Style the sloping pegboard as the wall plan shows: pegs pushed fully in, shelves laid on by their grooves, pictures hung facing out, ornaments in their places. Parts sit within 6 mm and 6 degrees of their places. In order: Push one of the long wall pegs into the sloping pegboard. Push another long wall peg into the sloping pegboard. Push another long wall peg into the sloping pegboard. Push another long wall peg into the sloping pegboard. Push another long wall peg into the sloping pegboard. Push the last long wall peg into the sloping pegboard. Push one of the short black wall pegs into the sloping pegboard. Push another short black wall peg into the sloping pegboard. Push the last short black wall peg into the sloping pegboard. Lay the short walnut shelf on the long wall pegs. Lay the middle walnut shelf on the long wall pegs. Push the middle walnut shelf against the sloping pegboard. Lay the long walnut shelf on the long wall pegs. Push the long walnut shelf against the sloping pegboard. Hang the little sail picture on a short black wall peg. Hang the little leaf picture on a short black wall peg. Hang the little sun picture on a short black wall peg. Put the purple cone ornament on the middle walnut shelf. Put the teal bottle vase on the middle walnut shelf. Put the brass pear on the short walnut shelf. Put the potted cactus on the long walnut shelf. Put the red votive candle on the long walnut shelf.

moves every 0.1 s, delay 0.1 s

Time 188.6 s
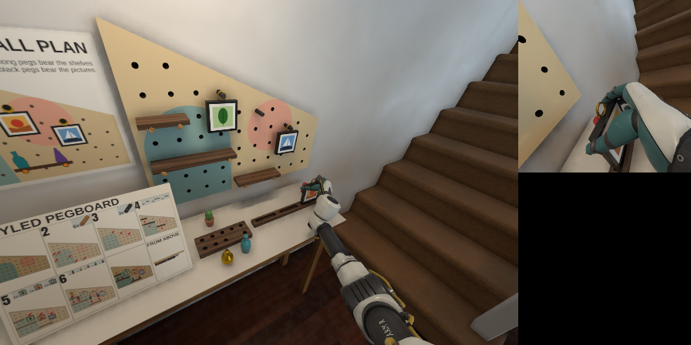C533 R567628429460544580585485551086t516496625i521588626m503607625r487605621l473593608e566613298 E470527

Rt497507501i500505500m502488501
Rt497509502i500502500m502484501r501493502
R499495498t498512502i500499500m501485501
R497486497501501499500t499512502m501489501r501496501
R492475497502503497500t500517504m501488501r501498500
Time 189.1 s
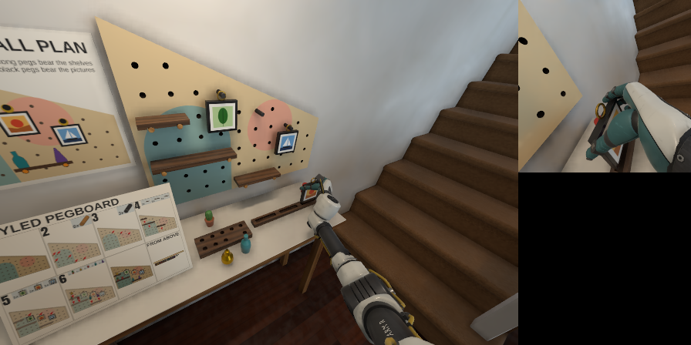C533 R566626429460543581585484550092t514490623i521591626m504605625r487603622l473593608e566613297 E470527

R483463495502504497500t499516504i499500500
R472454493503503497500
R466451490503503497500r501496501
R462450488503503497500t499517503i500498500m501486501r501495501
R461451487
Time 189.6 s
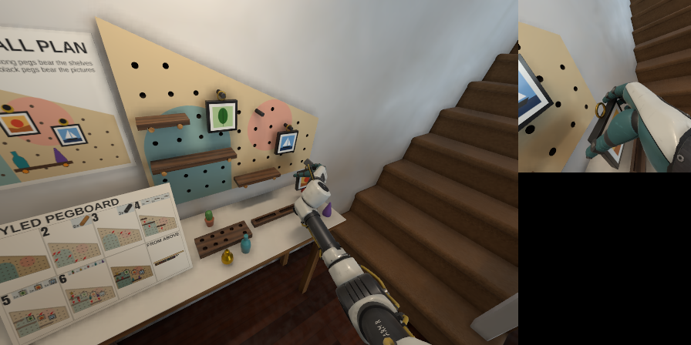C533 R550601425469541585587476543090t515493625i521591626m504606625r488604622l473593608e561615299 E470527

R461452486502501499500t499517503
R460451485t499515503m501487501
R460452485t499512502i499500500m501488501
R460451484500499501500t499511502i499501500
R461453485500498502500m501487501
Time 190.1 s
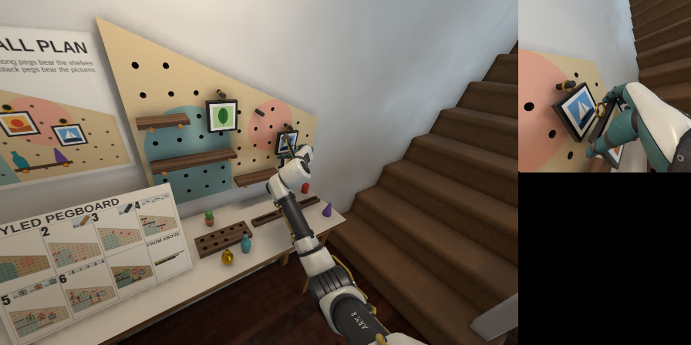C533 R531579418469541586587476543090t515493625i521591626m504606625r488604622l473593608e543614304 E470527

R460452485499498502500r500496501
R460453485498498502500t499510502m501489501
R462455486498497502500i500501500
R465459489498496503500t499509502
R473470494497497503500
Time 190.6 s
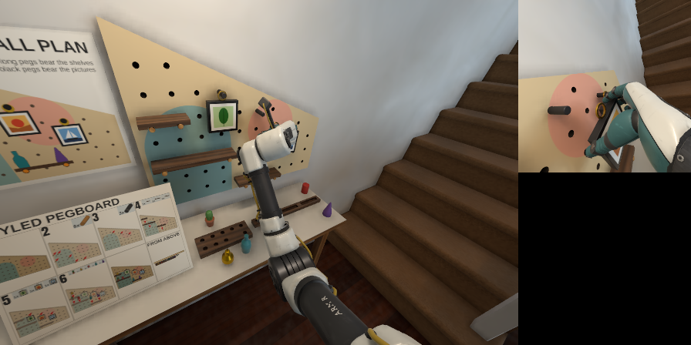C533 R511556412463542583586481547091t515492624i521591626m504605625r487603622l473593608e519604311 E470527

R480480499496497502500m501488501
R489490501t500513503i499500500
Rt500515503i499499500
Rt500516503i499498500
Rt499518503i500497500m501487500
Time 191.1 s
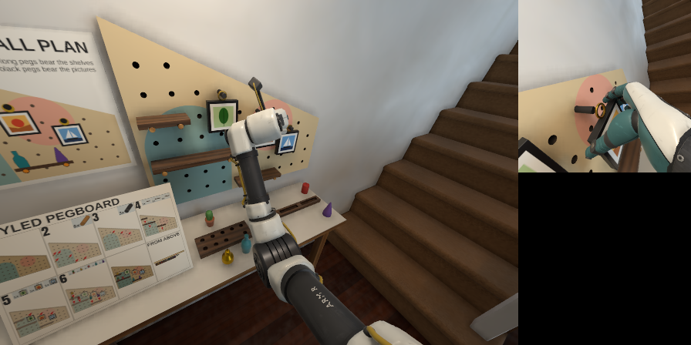C533 R505551412460544580585485550091t515492624i521591626m504605625r487603622l473593608e513598313 E470527

hold
R498498503501498500500t498515502i500499500m501488500
R497498507501496500500t498511502i499501500m502488501r501496501
R496498510500496500500t498508502i499502500m502489501r501498500
R494498510t498505501i500504500m501490501r501499500
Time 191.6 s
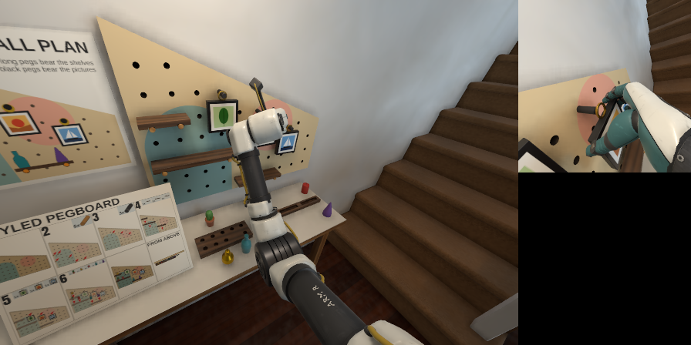C533 R504552415457544579583485554090t515493624i521591626m504605625r487603622l473593608e515597314 E470527

R493498509t499505501r501497501
R493498509t500511502i500501500m501488501
R494499507t500516503i499496500m501488501
R496501505r500498500
Rt500512503i499497500m501490501
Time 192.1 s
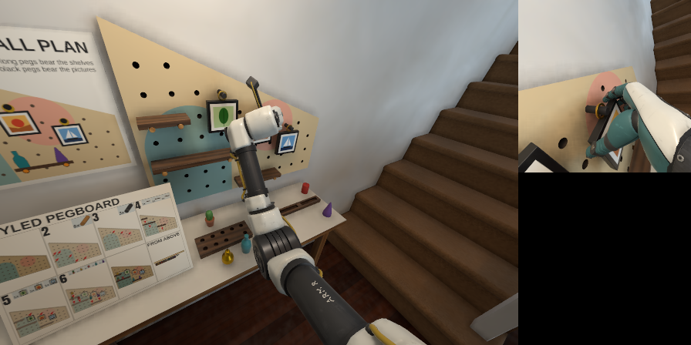C533 R501552420457544579583485554090t515493624i521591626m504604625r488603622l473593608e513594315 E470527

Rt500510502i500501500
Rt500508502i500502500m501490501
Rt500512503i500501500m501488501r500497501
Rt499510502i500499500m501491501
Rt500504501i500499500m500497500r500499500
Rt500501500i500501500m500501500r500501500l500501500
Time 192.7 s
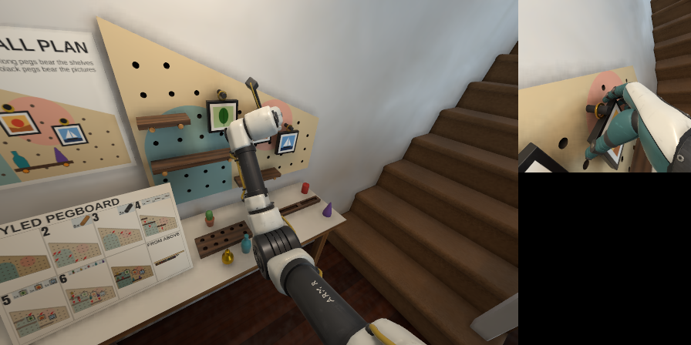C533 R501552420457544579583485554093t515490623i521592626m504605625r487603622l473593608e513594315 E470527

Rt500498500i500504500m500503499r500503500l500503499
Rt500496498i500505500m500505498r500506499l500505498
Rt500486494i500518495m500512494r500510495l499517490
Rt500491495i500517494m500507496r500507496
Rt500495497m500502499
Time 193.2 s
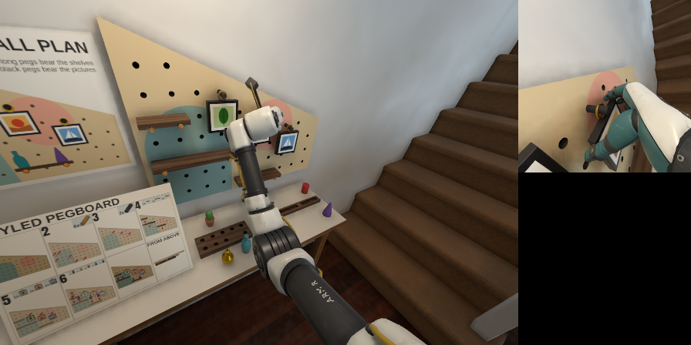C533 R501552420457544579583485554096t515480619i521608622m504616620r487613618l473605602e513594315 E470527

R500498498
R503497491l499504497
R507495484i500501500l500503498
R509494482t501500500
R508495484t499500500l499504497
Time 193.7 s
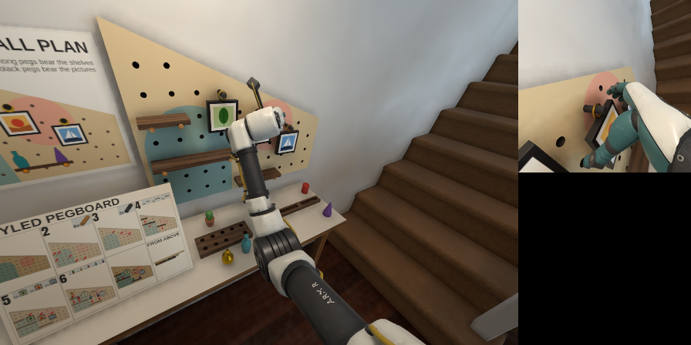C533 R503552416457544579583485554096t515481619i521613620m504614621r487613618l473608600e515597314 E470527

R504497490t499500500l499502498
hold
Rl499502498
Rl500502498
hold
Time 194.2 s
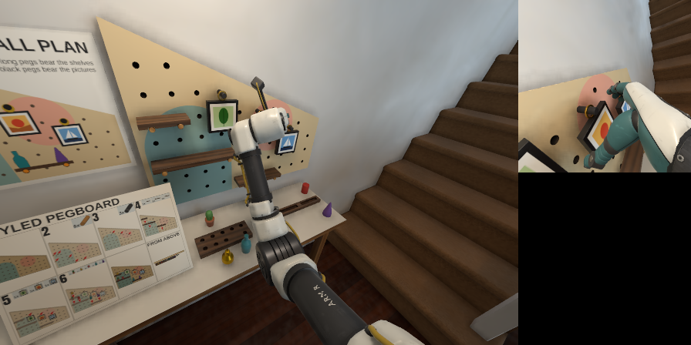C533 R505551413457544579583485554096t515481619i521613620m504614621r487614618l473608600e515598314 E470527

hold
R500497498
Rl499502498
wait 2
Rl500501499
Rt500502502i501498502m501498501r500491502
Rt500504503i502495503m502496502r500460500l501482506
Rt501506503i502493503m502494503r502433475l504449498
Rt501506502i501495502m502495503r503441451l506436471
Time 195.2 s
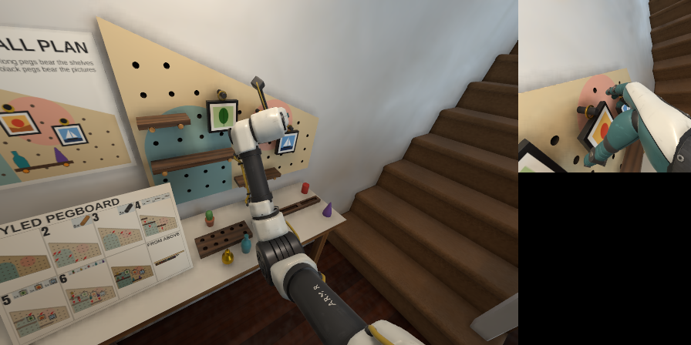C533 R505551413457544579583485554096t515484622i523608623m505610623r487570615l474582608e515598314 E470527

Rr502470453l504457454
Rr501494476l503486463
Rm500499500l501499486
Rr501500498l501500498
Rr500500498l500500498
Rr500500498l500501497
Rr500500498l500500498
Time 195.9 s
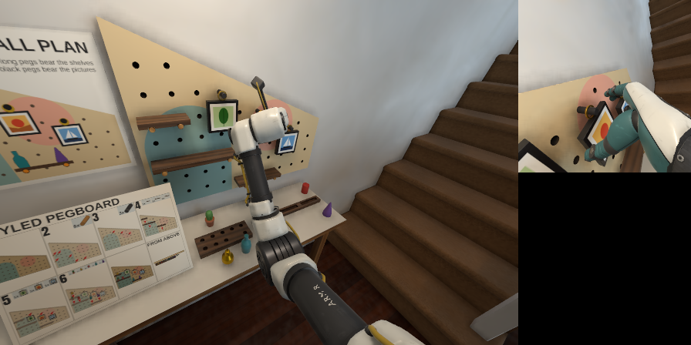C533 R505551413457544579583485554096t516488623i523606624m506606625r490540568l479539560e515598314 E470527

R502499498500501500500t499513502i500489502m500492500r500500498l500500499
R509506498500502500500t499518501i500483501m500488500
R517516498499504500500t500516501m500488500
R526527498497506500500t500513500i501489500m500488500
R533534498497507500500m500488500
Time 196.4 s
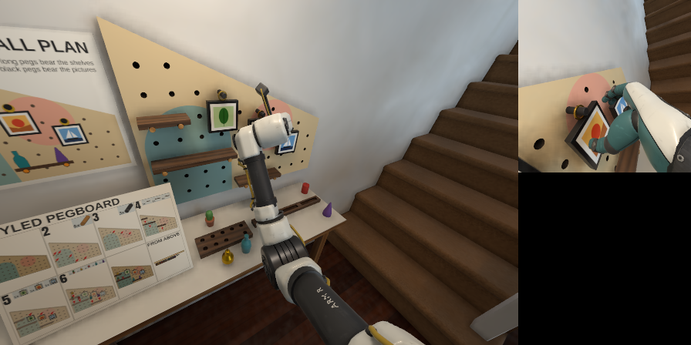C533 R512558413461546580586486550068t515507624i523589625m506592625r490540566l478539560e521602312 E470527

R537539498497508499500t500506500i500494500m500489500
R539543497496508499500i500495500m500495500
R538543497496508500500i500499500m500500501
R538544496496508500500t500509500i500496500m500497500r500501499l500500499
R538544496495508500500t500501500i500499500m500499500r500501500l501500500
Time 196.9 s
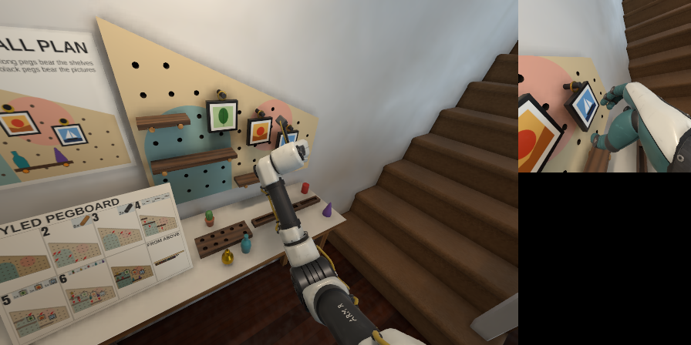C533 R535585412474552581592489536050t515516624i524581625m506581626r490540566l478539559e541614305 E470527

R538542495495507500500t500507500i500495500m500495499r500500499l501500499
R538542494496507500500t500496500i500501500m500500499r500500501l501500500
R539543493496507500500t500496500i500501500m500501500
R539543492496507500500l500500501
R539542492496507500500
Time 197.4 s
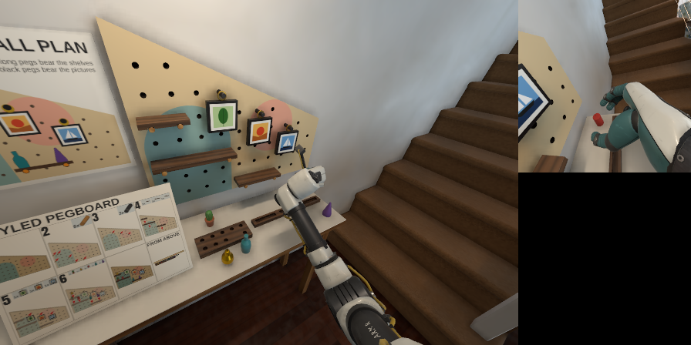C533 R554606410483557580596491526052t515514624i524581625m506581625r490540566l479539559e560618296 E470527

R540543490495507500500
R540541489495506500500
R540541488496506501500
R539540488496506501500
R536538488496505502500
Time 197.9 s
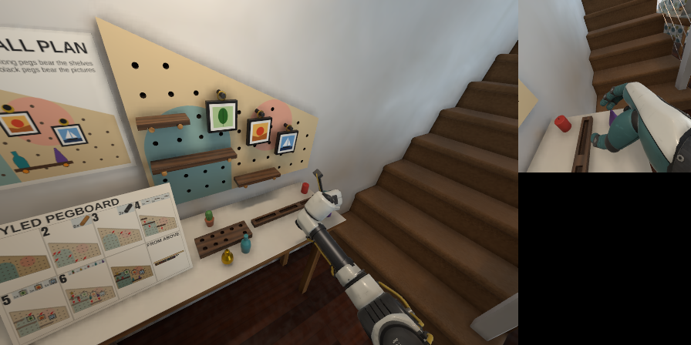C533 R576630404491564577599495516053t515513624i524581625m506581625r490540566l479539560e575617287 E470527

R532534489496504502500
R523526492497503503500
R514518496498501503500
R506508498
R501501498
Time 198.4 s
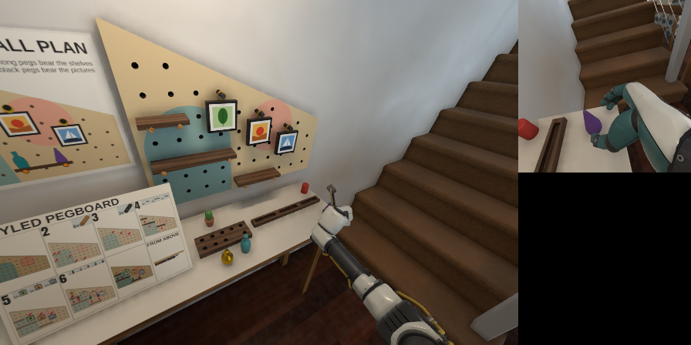C533 R587644401491567574599500512053t515513624i524581625m506581625r490540566l479539560e581615283 E470527

hold
hold
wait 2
R499498500
hold
hold
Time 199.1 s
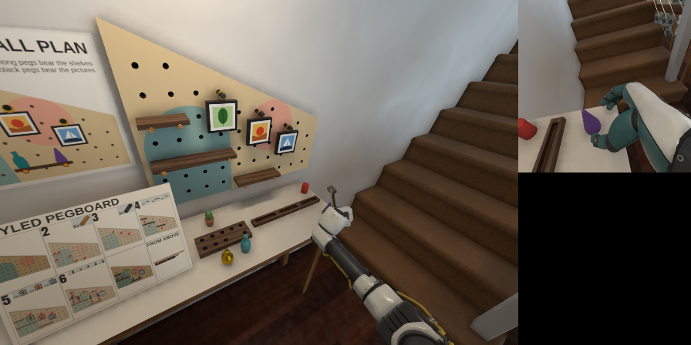C533 R587644401491567574599500512053t515513624i524581625m506581625r490540566l479539560e580615284 E470527

hold
R500505505
R500513512501501501500
R500517516
R499516515500500500500
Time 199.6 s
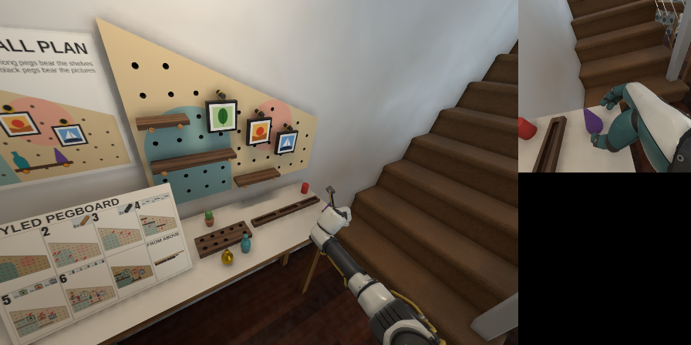C533 R587648405491566574599501511053t515513624i524581625m506581625r490540566l479539560e574618287 E470527

R499514512
R499511508
R499505503
hold
hold
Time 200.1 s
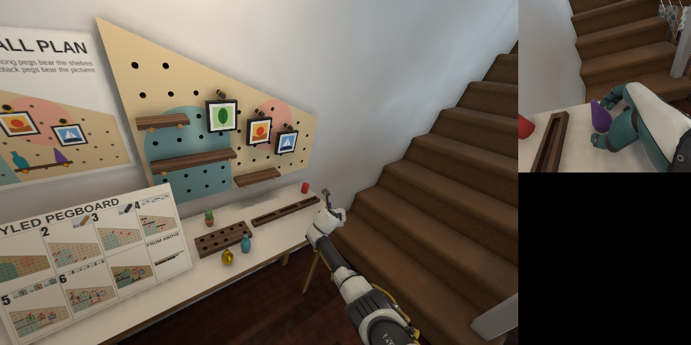C533 R587655410491567574599500511053t515513624i524581625m506581625r490540566l479539560e567618291 E470527

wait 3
Rm500499500
hold
hold
Rt500512500i500488500m500488500
hold
Rt500511500i500488500m500488500
Rt500498500m500499500
R500498499t500503499i500499499m500498499r500500499
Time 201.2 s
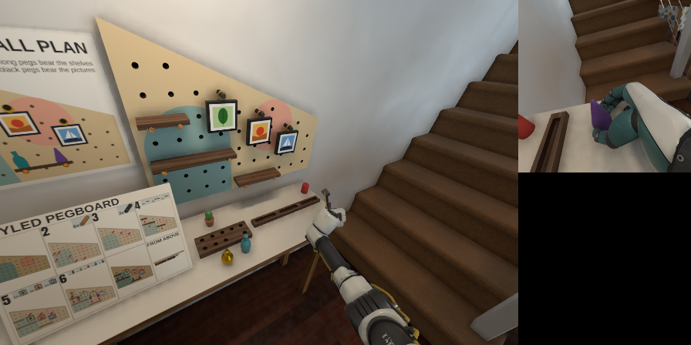C533 R587655410491567574599500511034t515520625i524569626m507571626r490540566l479539560e567618291 E470527

Rt501512498i499497499m500495498r500500497l500500498
Rt501521495i499494498m499492497
Rt501521495i499492498m499491497r500500497l501500497
R500493498t501520495i499490498m499489497r500500497l501501497
R500484498r500500497
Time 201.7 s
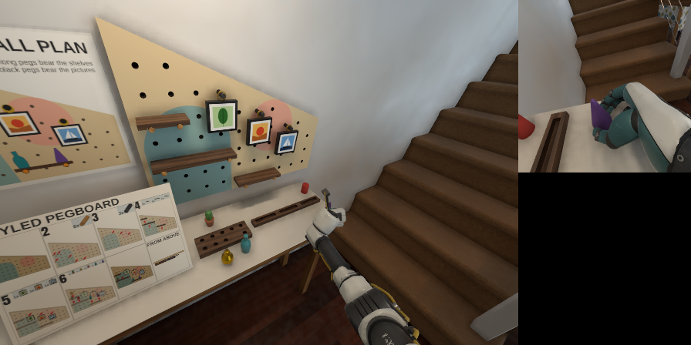C533 R587655410491567574599500511032t515523624i524569625m506571625r490540563l479539557e568618291 E470527

R497474499500499499500r500500497l500500498
R490468499501497497500r500500497l500500498
R479464499501495495500
R469460498501494495500r500501497l500501498
R461458498502493496500
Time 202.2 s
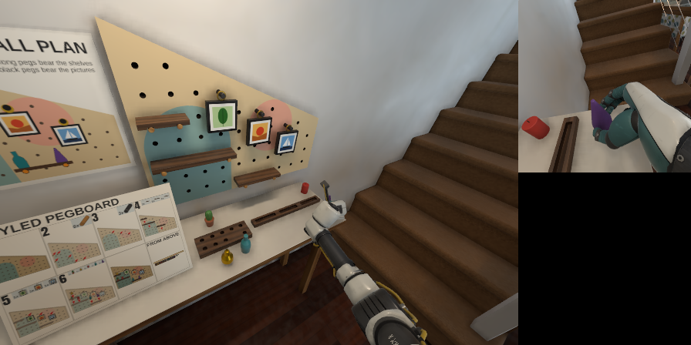C533 R579638410491567574598494518032t515523624i524568625m506571626r490541559l479540553e570617291 E470527

R456459499502492497500
R455462500502492498500t501520495r499501499l500501498
R453462501502491499500
R453464502501491501500
R452465504500492502500r500501499
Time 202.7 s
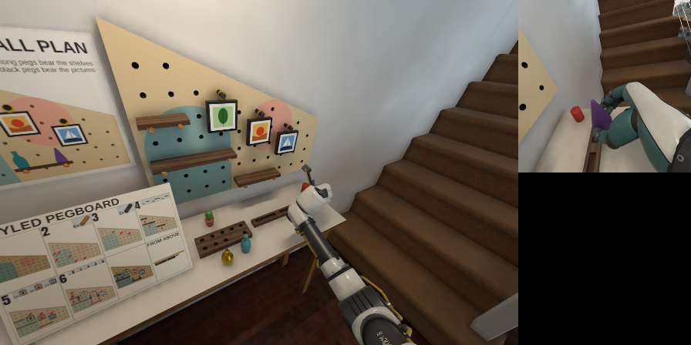C533 R555618411481565574594491532032t515523624i524568625m506571626r490542557l478541551e560619295 E470527

R451467506499492503500
R450468508499492503500
R452472510499493503500
R455476512498493503500
R464485512497494503500
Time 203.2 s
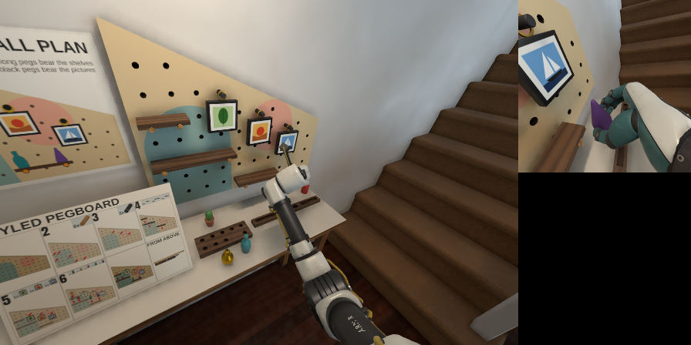C533 R531604415469565569590496543032t515523624i524568625m506571626r490543556l478541551e538615304 E470527

R474494511497495502500
R486500508498497501500
R495500503
hold
hold
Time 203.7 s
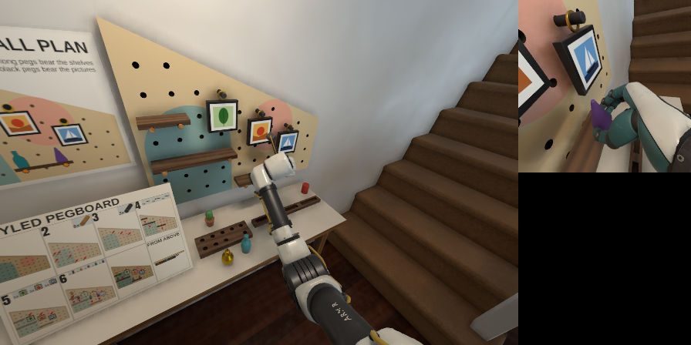C533 R521603420464567565587500549032t515523624i524568625m506571626r490543556l478541551e532611307 E470527

hold
R496501505
R493504511
R492505512499500500500
R494506509
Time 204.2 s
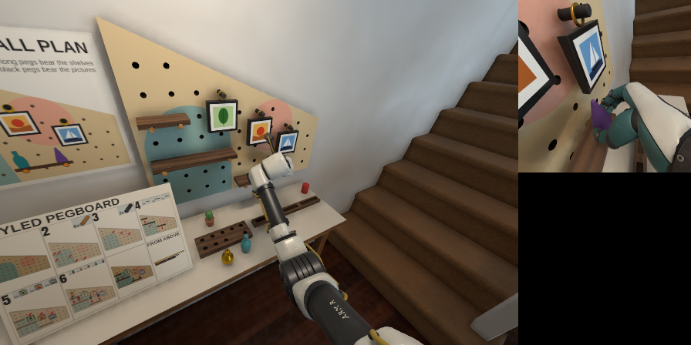C533 R519605424464567564587500549032t515523624i524568625m506571626r490543556l478541551e529609309 E470527

R496505505
R498505501
hold
hold
hold
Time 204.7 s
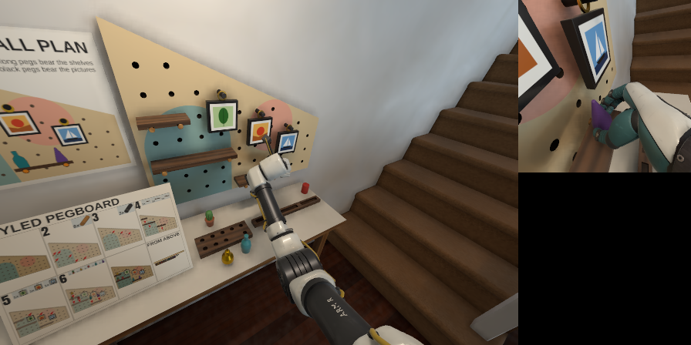C533 R518608426464567564587501549032t515523624i524568625m506571626r490543556l478541551e528608309 E470527

R500499499t501515496i499493498m500492497
Rt500505499i500498499m500497499
Rt500499500i500501500m500501500
Rt500497500i500504500m500503500
Rt500496500i500505500m500505500
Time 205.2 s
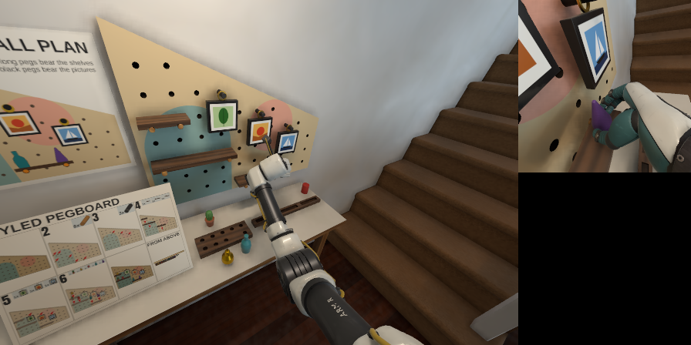C533 R518608426464567564587501549036t515520624i524570625m506572626r490543556l478541551e528608309 E470527

Rt500489500i500513500m500512500r500500503l500500503
Rt500492500i500510500m500512500r500499504l500499503
Rt500496500m500511499r500498507l501498506
Rr500499504l500499504
Rm500501500r500501503l500500503
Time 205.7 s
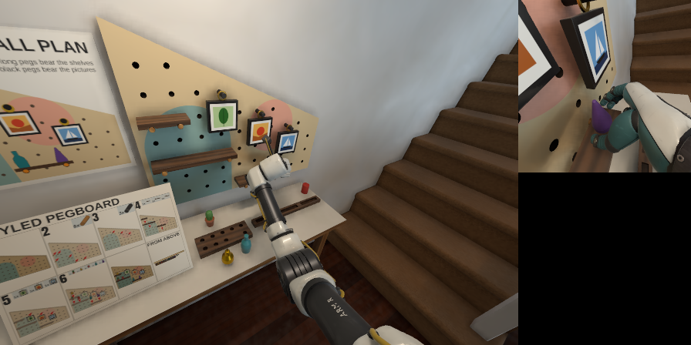C533 R518608426464568564587501549057t515512624i524581625m506586625r490541562l478540556e528608309 E470527

R500497497m500496501r500500502l500500502
R504493490m500495501r500500502
R509490482
R512488477r500499501l501500501
R514487474r500499501
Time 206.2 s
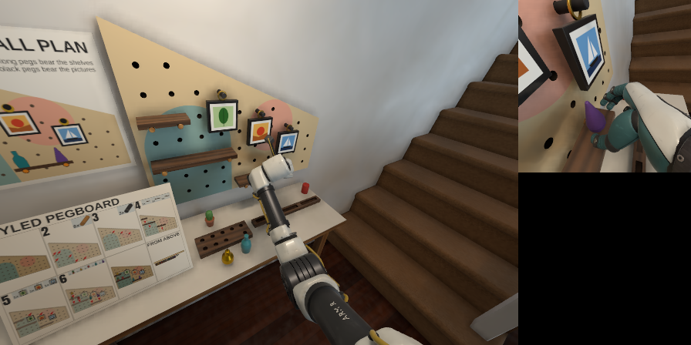C533 R522605418464567564587500549054t515512624i524581625m506582626r490541565l479540559e532612307 E470527

R515485471
R517483467r500500501l500499501
R519481464
R519480465
R516483470
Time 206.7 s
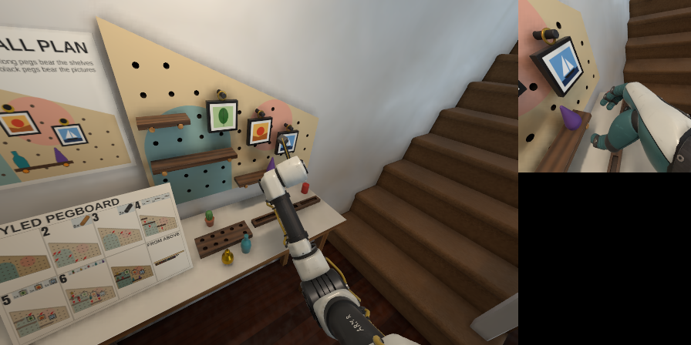C533 R531597403464567565587500549054t515512624i524581625m506582626r490540566l479539560e547617301 E470527

R511487477
R506492487
hold
hold
hold
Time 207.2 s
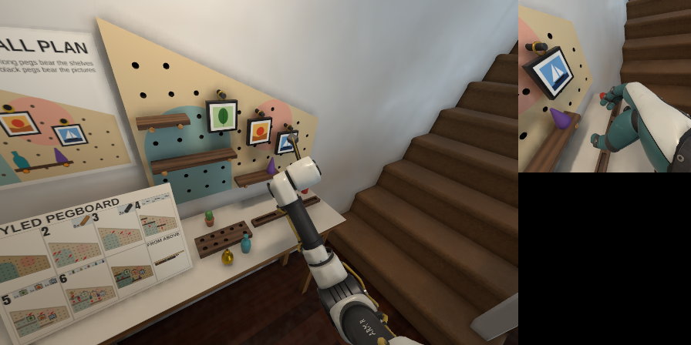C533 R534594397464568564587501549054t515512624i524581625m506582626r490540566l479539560e553617299 E470527

hold
B498496506
B494490515
B490483526
B487477536
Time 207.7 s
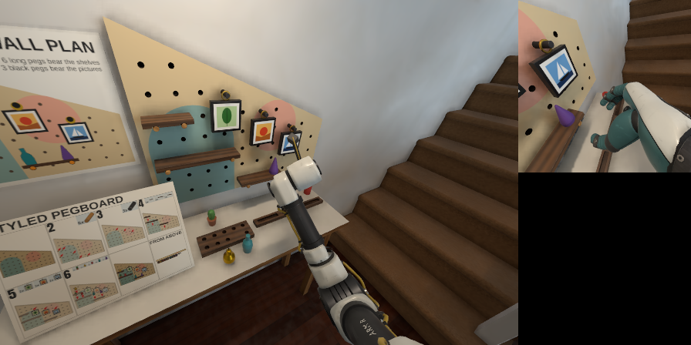C533 R535594397464568564587501549054t515512624i524581625m506582626r490540566l479539560e555617299 E470527

B484470546
B482466552
B480463557
B479461561
B479460562
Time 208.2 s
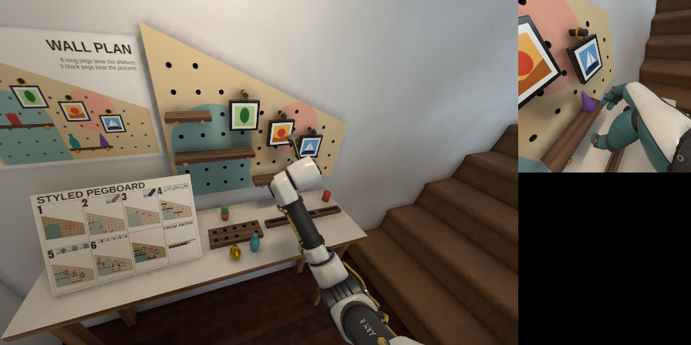C533 R534594397464568564587501549054t515512624i524581625m506582626r490540566l479539560e553617300 E470527

B479459562
B480461558
B482465553
B484469547
B487475539
